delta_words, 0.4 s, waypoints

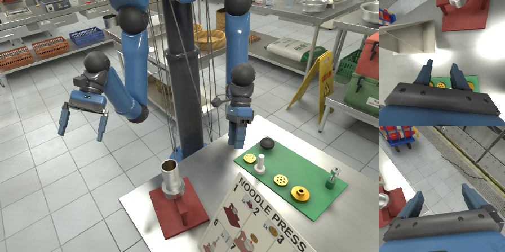R -356 444 535, -20 62 -76, -93 -35 -4, 94. L 104 571 587, -15 85 -50, -25 46 85, 45. Base. Camera 780, -6 63 77, 100 9 0

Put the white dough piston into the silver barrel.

R right 0 L right 54 down 32 away 22 tipnear 2 ccw 34 tipleft 24 B500500500
